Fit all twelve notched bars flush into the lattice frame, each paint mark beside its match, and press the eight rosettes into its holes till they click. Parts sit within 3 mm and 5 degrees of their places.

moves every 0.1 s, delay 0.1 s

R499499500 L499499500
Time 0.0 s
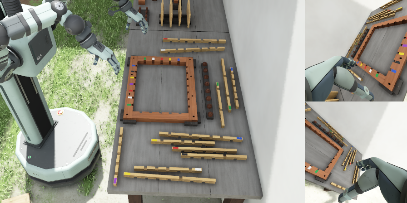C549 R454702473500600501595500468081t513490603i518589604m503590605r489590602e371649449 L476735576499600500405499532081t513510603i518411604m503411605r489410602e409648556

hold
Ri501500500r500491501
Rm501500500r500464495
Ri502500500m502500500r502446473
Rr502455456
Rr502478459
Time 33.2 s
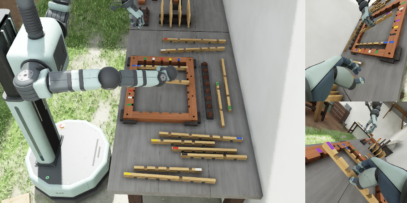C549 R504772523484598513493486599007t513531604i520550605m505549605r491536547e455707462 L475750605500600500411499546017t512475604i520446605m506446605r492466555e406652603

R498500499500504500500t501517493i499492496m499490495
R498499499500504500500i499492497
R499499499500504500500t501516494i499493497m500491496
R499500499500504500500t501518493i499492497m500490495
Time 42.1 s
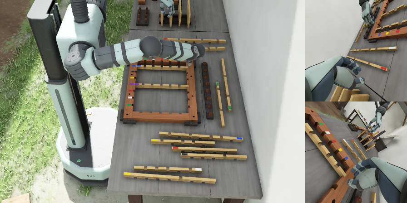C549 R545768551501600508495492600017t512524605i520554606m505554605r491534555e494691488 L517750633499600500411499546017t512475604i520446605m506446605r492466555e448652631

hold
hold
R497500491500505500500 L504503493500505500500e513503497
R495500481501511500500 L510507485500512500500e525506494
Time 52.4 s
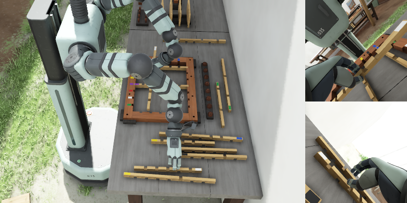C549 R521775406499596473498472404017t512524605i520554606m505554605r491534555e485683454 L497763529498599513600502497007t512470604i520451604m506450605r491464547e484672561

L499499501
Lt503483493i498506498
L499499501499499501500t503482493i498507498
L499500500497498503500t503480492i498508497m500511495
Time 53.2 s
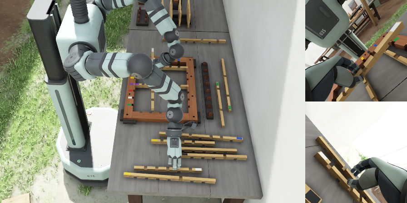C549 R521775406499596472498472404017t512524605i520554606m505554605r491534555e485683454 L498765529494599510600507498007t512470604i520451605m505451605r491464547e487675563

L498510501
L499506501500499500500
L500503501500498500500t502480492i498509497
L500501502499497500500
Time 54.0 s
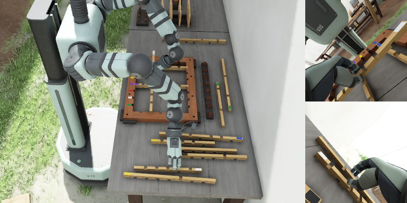C549 R521775406499596472498472404017t512524605i520554606m505554605r491534555e485683454 L497769529494599510600506502007t511470604i519451605m505450605r491464547e488677563

L499500501500496500500t503486495i500505498m500509496
L499500501500497500500t503485495
L499500501500497500500t503483493i499506498m499510495
L499500500500497500500i499507498m499511495
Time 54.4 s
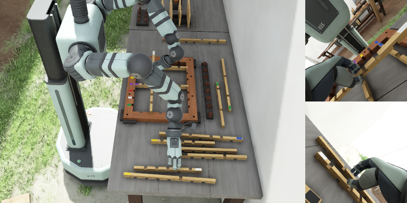C549 R521775406499596472498472404017t512524605i520554606m505554605r491534555e485683454 L497769529493599510600507507007t511470604i520451605m505450605r491464547e489677565

Li499506498
L500499501499499499500t504483494
hold
hold
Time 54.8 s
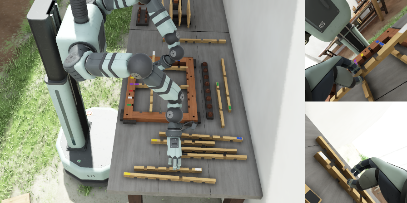C549 R521775406499596473498472404017t512524605i520554606m505554605r491534555e485683454 L498769529493599509599506510007t511470604i520451605m505450605r491464547e489677566

hold
L498503502498502498500t505485494i499505498m499510495
L496508502495504496500t505485495
L496512503492504496500t504486495
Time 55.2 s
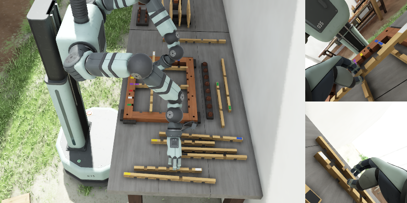C549 R521775406499596472498472404017t512524605i520554606m505554605r491534555e485683454 L497770529495600507600504508007t511470604i520451605m505450605r491464547e489677565

L498514503491503498500t504485494m500510495
L499512503491502500500t504483494i499506498
L498509503493501501500t504483493m500511495
L498506502495500500500t504482493i499507498
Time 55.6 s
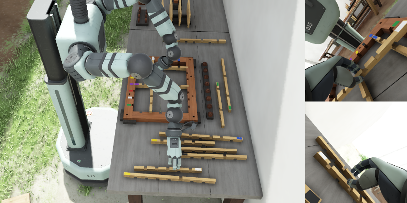C549 R521775406499596472498472404017t512524605i520554606m505554605r491534555e485683454 L497776529497600495600503503007t512470604i520451605m505450605r491464547e489677566

L499503501
L500502501499500500500i499507497
L501501501499501500500
L502501501t504484494m499510495
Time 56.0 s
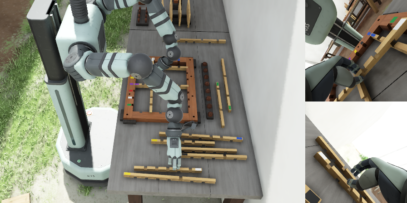C549 R521775406499596473498472404017t512524605i520554606m505554605r491534555e485683454 L497777529497600492600503503007t512470604i520451605m505450605r491464547e490678567

L502500501499501500500
L501500501499501500500t504482493m499511494
L502500501499501500500t504481492i498508497
L503501501m500512494
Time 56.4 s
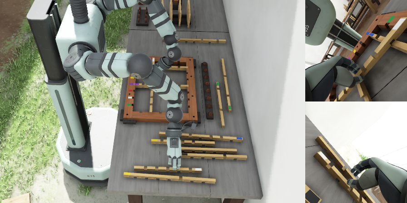C549 R521775406499596473498472404017t512524605i520554606m505554605r491534555e485683454 L497778529497600491600503501007t512470604i520451605m505450605r491464547e490679567

L503501501500501500500i498509497
L500501501500499499500t504480492i498510497m499514493
L498501502501498499500i498511496
hold
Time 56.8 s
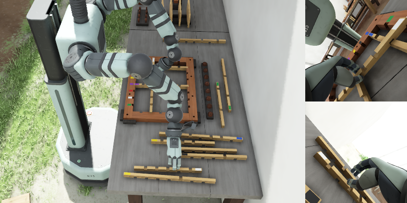C549 R521775406499596473498473404017t512524605i520554606m505554605r491534555e485683454 L497778529497600491600503501007t512469604i519450605m506450605r491464547e490680567

L498500501500499500500t504481492i499509497m500513494
Lt504482492i500508497m500512494
Lt504482493
Lt503483494i499507498m499511495
Lt503484494
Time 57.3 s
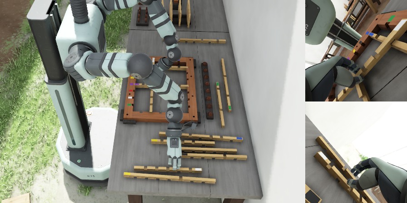C549 R521775406499596472498472404017t512524605i520554606m505554605r491534555e485683454 L497778529497600491600503502007t512470604i520451605m505450605r491464547e490680567

Li498506498m499510495
L499501502t503485495i499505498
L500503502t503487495m498509495
L499504502501500500500t503487496m499509496
L499504501
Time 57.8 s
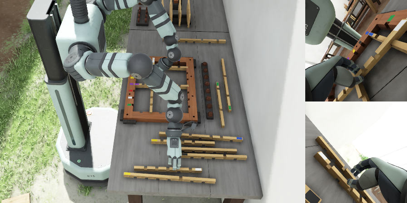C549 R521775406499596473498473404017t512524605i520554606m505554605r491534555e485683454 L497779529497600491600503502007t512470604i519451605m505450605r491464547e491680567

L499505501t504484494i499506498m500510495
L499505502t504483494
Lt504484494
hold
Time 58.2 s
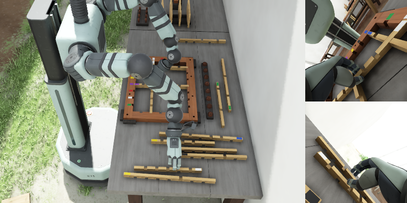C549 R521775406499596473498473404017t512524605i520554606m505554605r491534555e485683454 L497781529497600492600503502007t512470604i519451605m506451605r491464547e491681566

hold
R497505501500500499500 Lt502492497i500503499m499505498
R494511501 Lt500501500i500501500m500501500
R493516501 Li500499500m500499500
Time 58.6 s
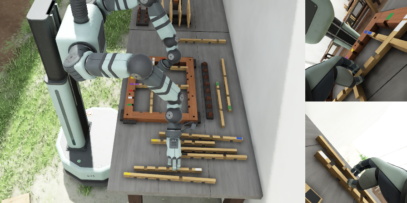C549 R520778406500596473498473404017t512524605i520554606m505554605r491534555e486684453 L497781529497600492600503502008t511471604i519451605m505450605r491464547e491681566

R495516501 L500501501
R497514501 Lt501500500i500498500m500499500
R499509501 Lt500501500m500499500
R499504501 Lt500503500i500497500m500497500
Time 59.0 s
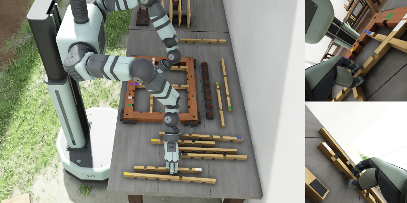C549 R519784406500596473498473404017t512524605i520554606m505554605r491534555e487688453 L497782530497600492600503502011t512472604i519449605m506448605r491464547e491682566

Lm500497499
R499500501
Rt501499500 Lt501501500m500499500r500501504
hold
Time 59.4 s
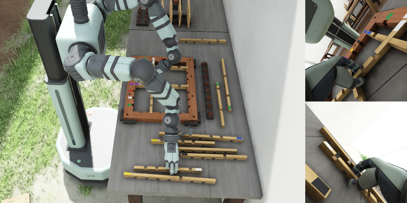C549 R519784406500596473497473404017t512525605i520554606m505554605r491534555e487689453 L497781530497600492600503502017t511475604i519447605m506446604r491464547e491682566

Lr500501504
Rt501502500i500497500m500498500 L499498501r500501504
Rt500505500i500494500m500495500 L499491501r500501504
L499482501500499500500r500501504
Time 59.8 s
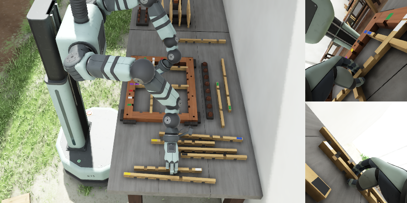C549 R519784406500596473498473404015t512526605i520553606m505553605r491534555e487689453 L497781530497600492600503502017t512475604i519446605m506445605r492465552e491682566

Rt500505499i499497499m500498499 L501473504500494500500
Rt502517494i498492497m499493497r500500498 L504469509500488500500
Rt503527487i497487494m499489494 L509477517500478499500
Rt503525489r500500497 L512488522500469500500
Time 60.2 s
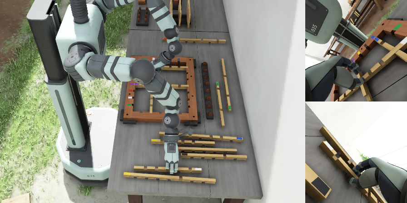C549 R519784406500596473498473404008t512530604i520550605m505550605r491534554e487689453 L499770532498600492599503514017t512475604i519446605m506445605r492466555e489675571

Ri498487495m500489495 L514496525500464500500
R499497501r500500498 L515499526500463500500e502498550
R499490501501500499500t503522490r500500498 L515500526500463500500
R499481500503500499500t503521491i498489496m499490496r500500498 L515500525500463500500i501499500
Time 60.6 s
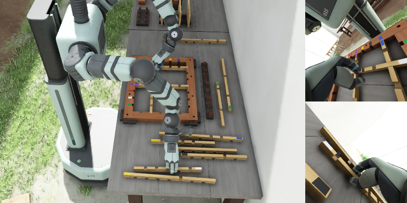C549 R519784406500596473498473404007t512530604i520549605m506550605r491534552e487689453 L505769542502600493579503562017t512475604i519446605m506446605r492466555e490671591

R499470499509500499500t503519492i498490496m499491496r500500498 L514499525501462500500
R498463500515498500500t502517493i499491496m499492496r500501498 L514499525501462500500
R495464510517488500500t502516494i499492497m499493497r500501498 L514499525500463500500
R493472523515476500500t502515494r500501498 L515499525500463500500
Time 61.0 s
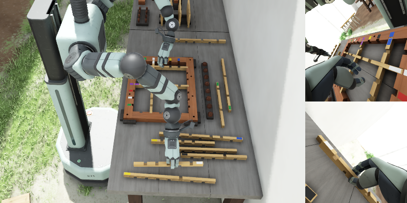C549 R519771407501599488500488401007t512530604i520549605m505550605r491535549e479677448 L512769552505600496535502594017t512475604i520445605m506446605r492466555e486670608

R493483533509468500500r500501498 L515499525500463500500
R493493537504464500500m500493497 L515500525500463500500
R493499538501463499500t502517494r500501499 L516500525500463500500
R493500538501463499500t502518493i499491497m500492496 L516500525500463500500e489501518
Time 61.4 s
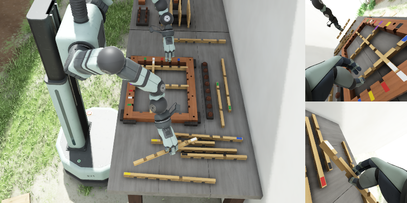C549 R516766423503600501551499414007t512530604i520549605m505550605r491536547e460663438 L519769564505600499474502597017t512475604i520445605m506446605r492466555e479669622

R493500537501463499500 L515499524500463500500
R493500538501463499500e470505477 L514499524500463500500
R493500538501463499500 L515498524500463500500
R493500537502463500500 L516499524499463500500
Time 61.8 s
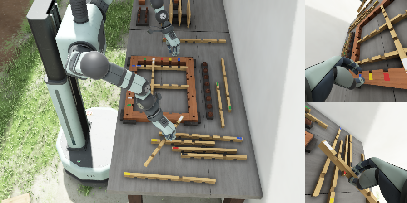C549 R514766437504600504584499446007t512530604i520549605m505550605r491536547e451663432 L524769573505600502433502574017t512475604i520445605m506446605r492466555e475668626

R493499537502463500500 L516499524499463500500
R493499538501463500500 L516500525500463500500
R493499538501463500500t502517494i498492497m500493497 L516499525500463500500
R493500538502463500500 L515499524499463500500
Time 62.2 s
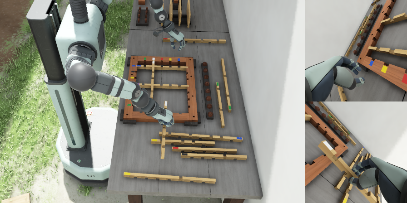C549 R510765455501600507600499503007t512530604i520549605m505550605r491536547e440669423 L532769585502600503403502523017t512475604i520445605m506446605r492466555e476665620

R493500538502463500500e503511494 L515499524499462500500
R493499538501463501500t502516494e511507499 L515499524499462500500
R493499538501463501500 L515499524499463500500
R493499539501463501500t502515494i499493497 L515500525499463499500
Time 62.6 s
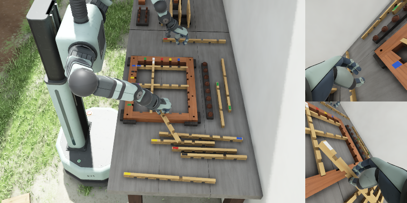C549 R507765471496600509584499554007t512530604i520549605m506550605r491536547e444672423 L539768595500600503405501469017t512475604i520445605m506446605r492466555e481664609

R494499539502463501500t502514495i499493498m499494497 L516499525499462499500
R493499539501463501500 L516499525499462499500
R493499538501465502500t502516494m499493497 L515499525499463499500
R493499537501466502500i498492497 L514500525500463499500
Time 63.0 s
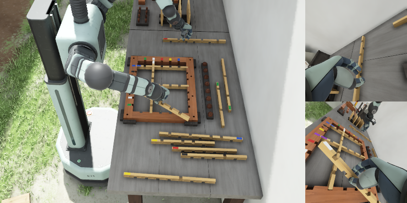C549 R505765485491599507551499586007t512529604i520549605m505550605r491536547e453670428 L545768604500600502430501429017t512475604i520445605m506446605r492466555e486668603

R494499533501470501500 L514500525500463499500
R495499527501475501500 L514500523500465499500
R496499520500481501500 L512502520499469499500
R497499514500487500500 L510505517500475499500
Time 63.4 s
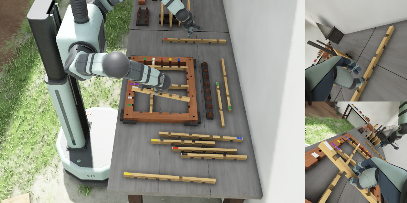C549 R503765498487599503511498599007t512529604i520549605m505550605r491536547e466669439 L551769615500600501475501403017t512475604i520445605m506446605r492466555e493677596

R498499507500494500500 L506510511500484500500
L502513505500492500500
R499499500500500500500 L500509502
R499499500
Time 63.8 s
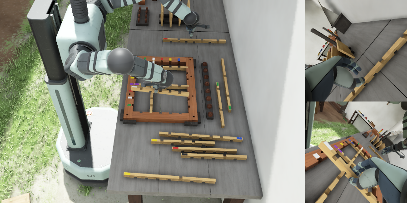C549 R502765500486599502503499600007t512529604i520549605m505550605r491536547e470668443 L553774619499600501496501400017t512475604i520445605m506446605r492466555e497689593

hold
hold
R501501499506500500500
R502502498512501501500
R503502497515501501500
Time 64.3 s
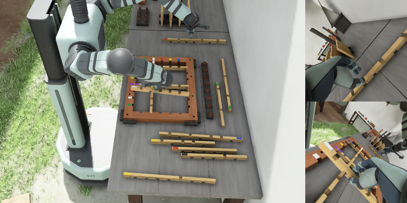C549 R502765501486599505503496600007t512529604i520549605m505550605r491536547e470670442 L553774619500600501496501400017t512475604i520445605m506446605r492466555e497689593

R503502497514500501500
R501504499509499501500
R500506501
R499508502501499500500
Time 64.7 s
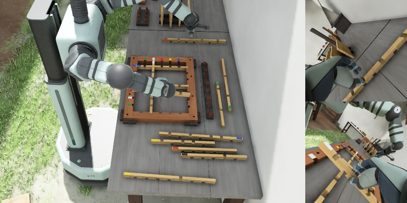C549 R504767500484596522503478597007t512529604i520549605m505550605r491536547e470678435 L553774618500600501496501400017t512475604i520445605m506446605r492466555e497689593

R499511501
R499509500
R499504500499502500500
R499501500499503499500
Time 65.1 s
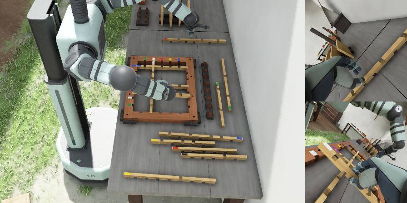C549 R504771500484596523502477597007t512529604i520549605m505550605r491536547e472681435 L553774619500600501496501400017t512475604i520445605m506446605r492466555e497689593

R498500500500504499500
R498500500500504500500
R499500500500505500500
R499500500500504500500
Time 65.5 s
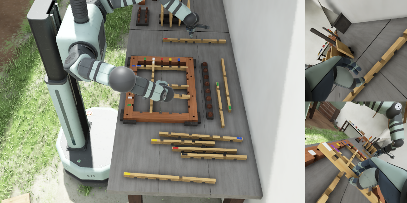C549 R504771500486596523507477597007t512529604i520549605m505550605r491536547e471681434 L553774619500600501496501400017t512475604i520445605m506446605r492466555e497689593

R499500500500504500500
R499500500500504500500
R499500501500504500500
R499500501500504500500
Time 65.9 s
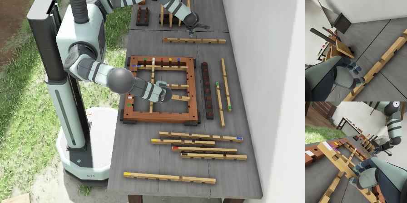C549 R504772500487596524514477596007t512529604i520549605m505550605r491536547e469681433 L553774619500600501496501400017t512475604i520445605m506446605r492466555e497689593

R499500500500504500500
hold
hold
hold
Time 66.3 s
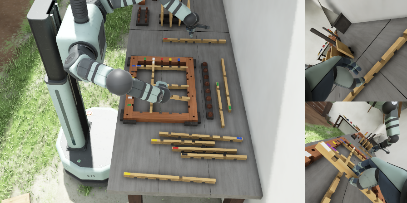C549 R504772500488596525518477596007t511530604i520549605m505550605r491536547e469681432 L553774619500600501496501400017t512475604i520445605m506446605r492466555e497689593

R499502502497497498500
R499506502495495496500
R498509503496494493500
R497510502498495491500e504505501
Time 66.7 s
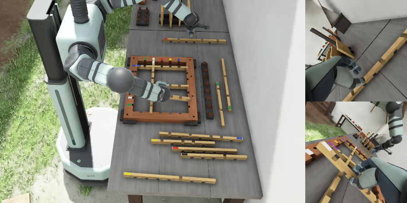C549 R504773500490597521514480597007t512530604i520549605m505550605r491536547e470680434 L553774619500600501496501400017t512475604i520445605m506446605r492466555e497689593

R497509501499498491500
R498506500499500493500
R499504501500500495500
R499503501500500496500
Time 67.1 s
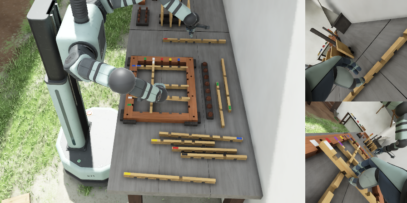C549 R503777500500598519508481598007t512529604i520549605m505550605r491536547e471682434 L553774618500600501496501400017t512475604i520445605m506446605r492466555e497689593

R499502500
R499501499500499499500
R499501498500498499500
R499501498500498499500
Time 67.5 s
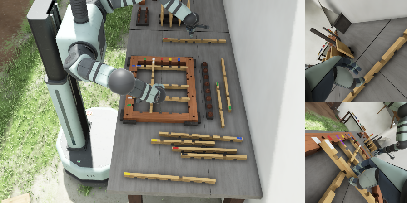C549 R503778500504598519506481598007t512529604i520549605m505550605r491536547e471682433 L553774619500600501496501400017t512475604i520445605m506446605r492466555e497689593

R499501498500498499500
R499501498
R499501497500499500500
R499501497500499500500
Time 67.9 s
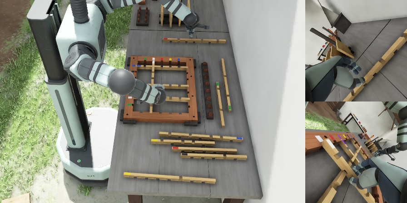C549 R503779500504598519504480598007t513530604i520550605m505550605r491536547e471683433 L553774619500600501496501400017t512475604i520445605m506446605r492466555e497689593

R499502499499501500500t501516494m500492496
R499502501499502501500i498490497m500491496
R499501502500502501500
hold
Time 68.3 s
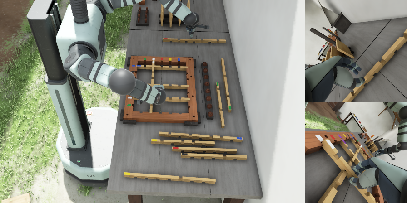C549 R503779500504598519505481598007t512530604i520550605m505550605r491536547e471683433 L553774619500600501496501400017t512475604i520445605m506446605r492466555e497689593

hold
hold
R499502500t501514495i499492497m500493497
R498504500t501513495i499493497
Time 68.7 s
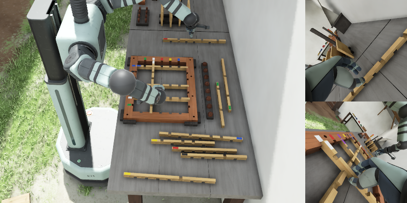C549 R503779500504598519506481598007t512530604i520549606m505550605r491536547e471683433 L553774619500600501496501400017t512475604i520445605m506446605r492466555e497689593

R498505500500500501500m500494497
R499504500
R499504500t501514495
R499504500t502516494i498491497m499492496
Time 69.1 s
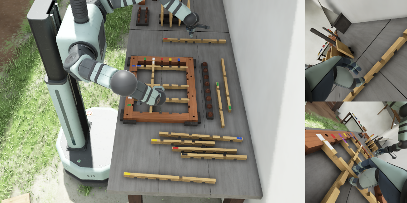C549 R503782500503598519506481598007t512530604i520550605m506550605r491536547e472685434 L553774619500600501496501400017t512475604i520445605m506446605r492466555e497689593

Rt502518493m499491496
Rt502519492i498490496
Rt502520492
hold
Ri499489496m499490496
